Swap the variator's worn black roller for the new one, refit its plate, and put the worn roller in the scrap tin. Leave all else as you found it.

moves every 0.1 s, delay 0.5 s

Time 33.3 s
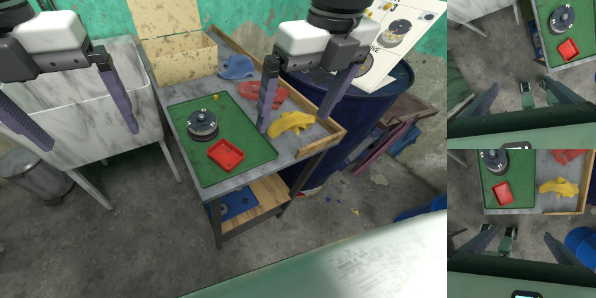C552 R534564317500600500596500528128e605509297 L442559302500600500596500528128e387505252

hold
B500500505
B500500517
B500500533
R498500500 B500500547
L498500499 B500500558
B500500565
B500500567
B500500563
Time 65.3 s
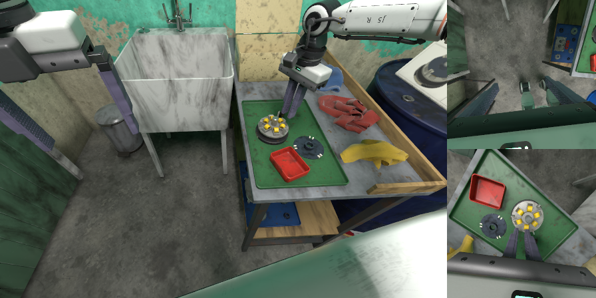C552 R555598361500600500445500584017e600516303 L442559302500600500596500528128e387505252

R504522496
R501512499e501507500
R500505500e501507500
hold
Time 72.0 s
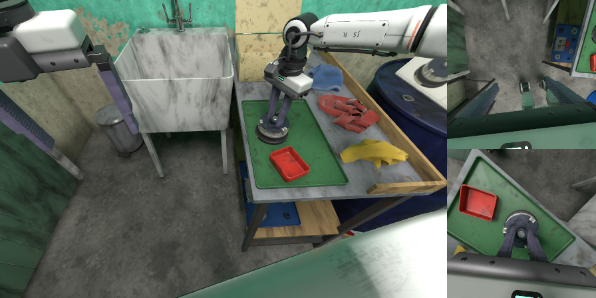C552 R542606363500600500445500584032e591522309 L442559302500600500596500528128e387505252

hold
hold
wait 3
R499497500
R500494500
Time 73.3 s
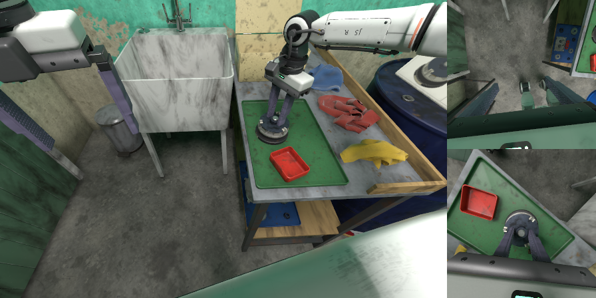C552 R542603363500600500445500584040e592521309 L442559302500600500596500528128e387505252

R520523535501500500500
R514534524
R508531513
R503521505
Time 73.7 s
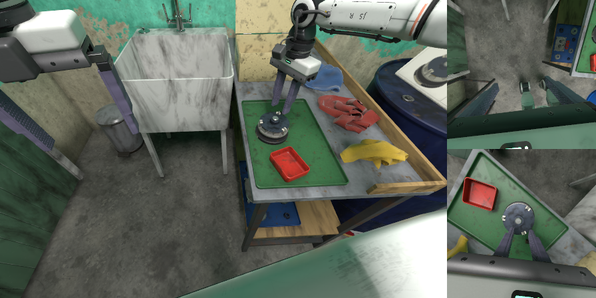C552 R548597374500600499445500584040e587521311 L442559302500600500596500528128e387505252

R501511502
R500505501
R500502500
hold
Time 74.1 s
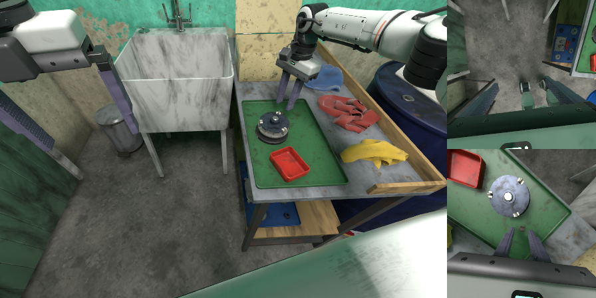C552 R555609385499600499445500584040e578530315 L442559302500600500596500528128e387505252

R500500500
hold
hold
R500505500
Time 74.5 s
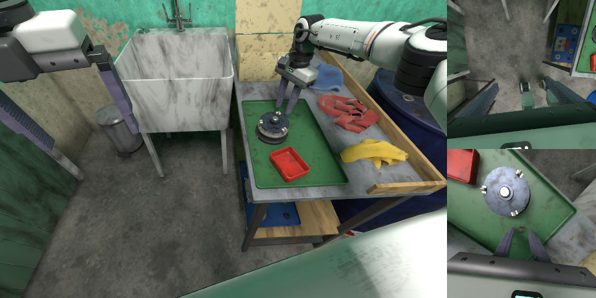C552 R555612386500600500445500584040e578532315 L442559302500600500596500528128e387505252

R500510501
R500512501500501500500
R500511500
R500508500
hold
R500501500
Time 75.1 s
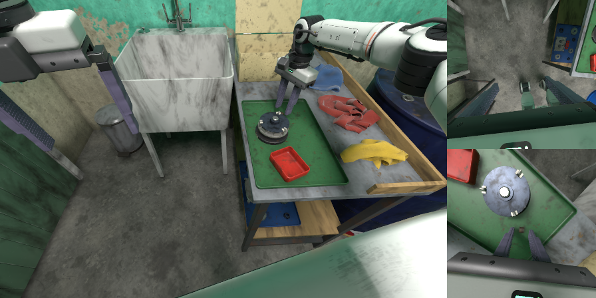C552 R555614386500600500445500584040e577533315 L442559302500600500596500528128e387505252

hold
hold
hold
R500500500500500500461
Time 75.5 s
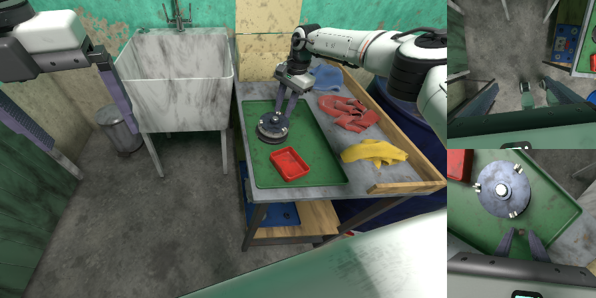C552 R555618386500600500446500584040e576535315 L442559302500600500596500528128e387505252

hold
hold
hold
hold
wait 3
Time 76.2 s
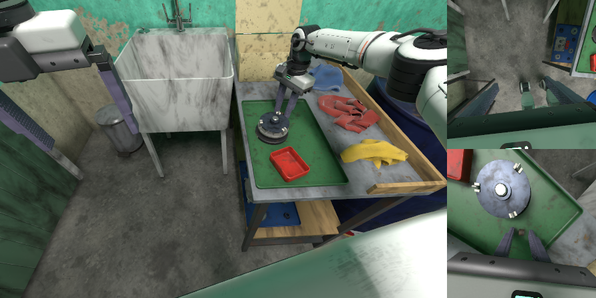C552 R555618386500600500446500584021e576535315 L442559302500600500596500528128e387505252

R500491500
R500480498
R499463491
R498453482
R497459469e532468485
R496472457e536474481
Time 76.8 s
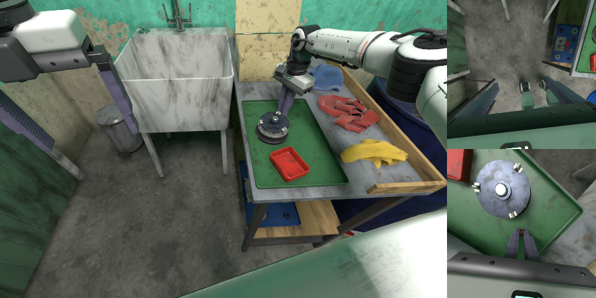C552 R555618386500600500446500584013e576535315 L442559302500600500596500528128e387505252

R495482447e538484478
R494492439498500500500
R493499433
R493503431
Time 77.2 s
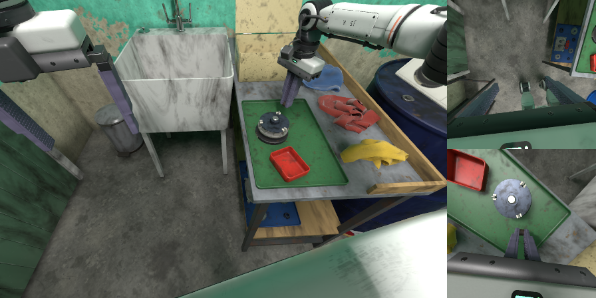C552 R554599378500600501446499584013e588522311 L442559302500600500596500528128e387505252

R493511436
R494522444
R495527460
R497525480
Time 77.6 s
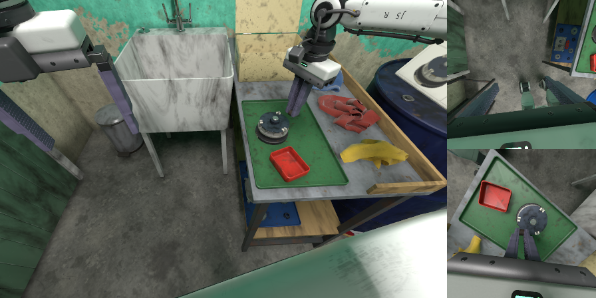C552 R551594352500600501446499584013e605517299 L442559302500600500596500528128e387505252

R499518494
R500509499
R500503500
hold
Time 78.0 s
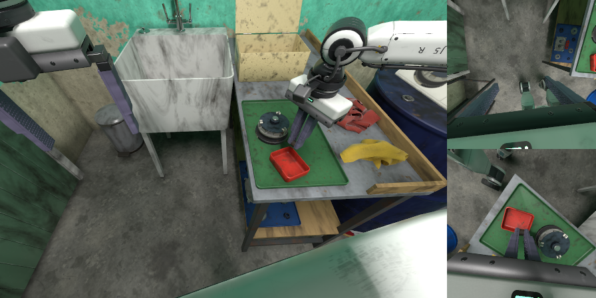C552 R549602328500600501446499584013e614521292 L442559302500600500596500528128e387505252

hold
hold
R500504500
R500509501e498499502
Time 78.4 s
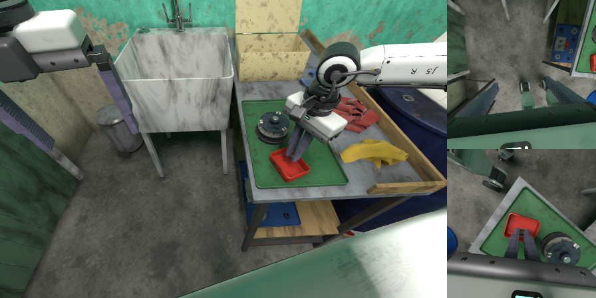C552 R549607327500600500446500584013e614523293 L442559302500600500596500528128e387505252

R500516501e496500504
R500519500
R500517499
R500511500
R500506501
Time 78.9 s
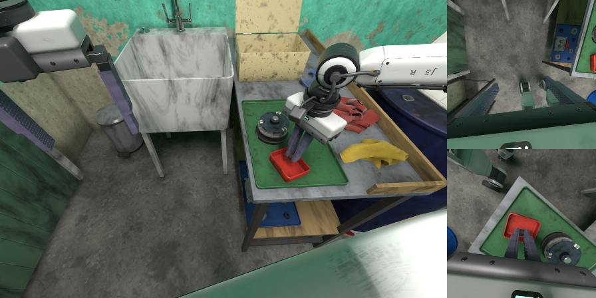C552 R549608327500600500446500584013e614523293 L442559302500600500596500528128e387505252

hold
R500501500
hold
hold
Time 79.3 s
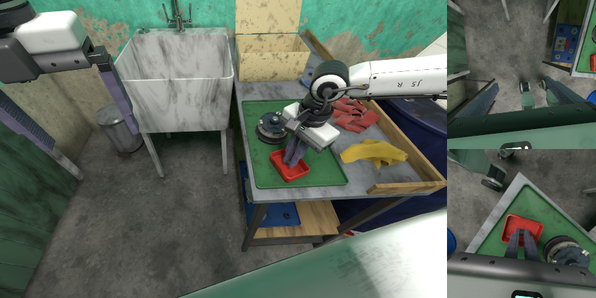C552 R549616327500600500446500584013e612525295 L442559302500600500596500528128e387505252

R500500500500500500523
hold
hold
hold
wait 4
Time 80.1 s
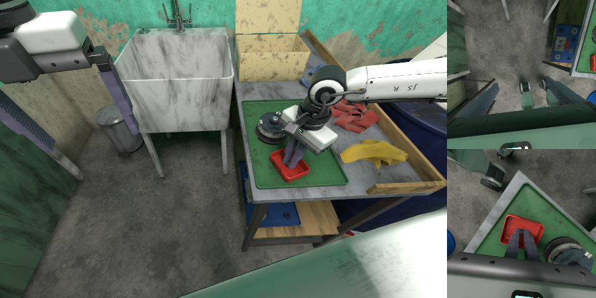C552 R549617327500600500446500584013e612525295 L442559302500600500596500528128e387505252

R500492500
R500481499
R500466498
R500453495
R501450486
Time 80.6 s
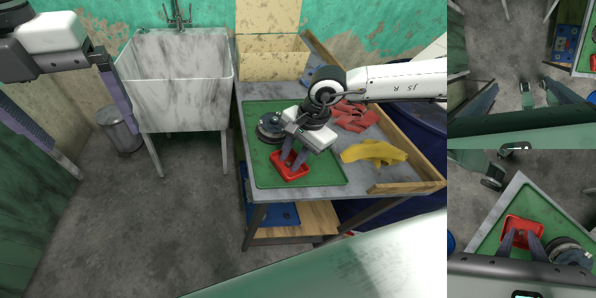C552 R549617327500600500446500584036e612525295 L442559302500600500596500528128e387505252

R503456477
R503469478e508492488
R502482485
R501492493
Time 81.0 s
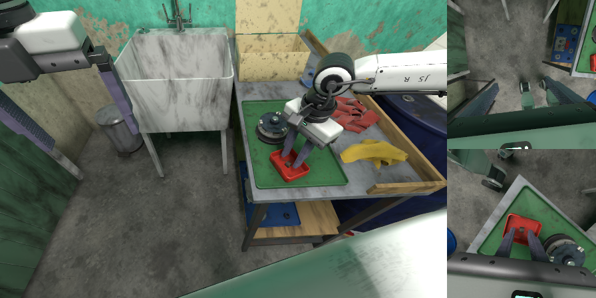C552 R549606326500600500446500584036e615522292 L442559302500600500596500528128e387505252

R500498498
hold
hold
hold
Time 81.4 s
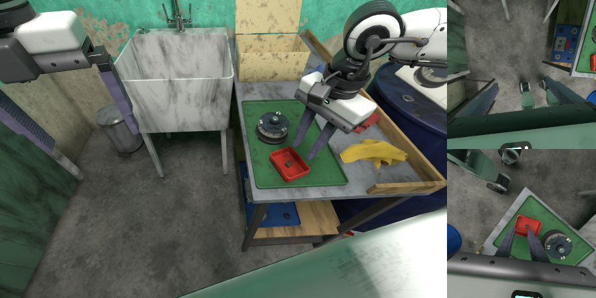C552 R550589318500600501446499584036e618519286 L442559302500600500596500528128e387505252

hold
hold
hold
hold
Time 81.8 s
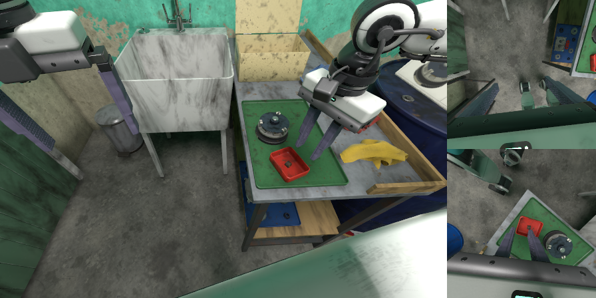C552 R550588317500600500446500584036e619519286 L442559302500600500596500528128e387505252

hold
hold
hold
hold
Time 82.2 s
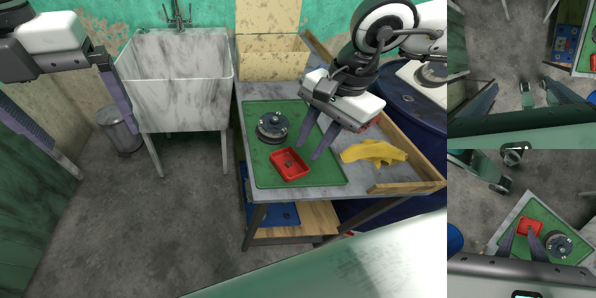C552 R550588317500600500446500584036e618519286 L442559302500600500596500528128e387505252

hold
hold
hold
hold
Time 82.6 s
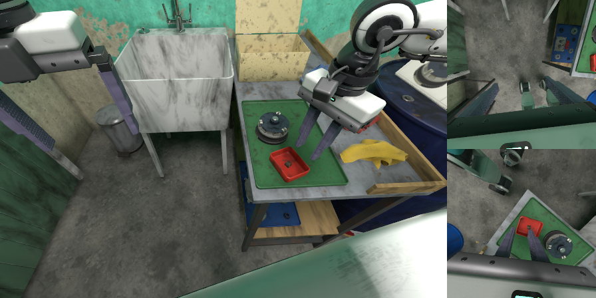C552 R550588317500600500446500584036e618519286 L442559302500600500596500528128e387505252

done
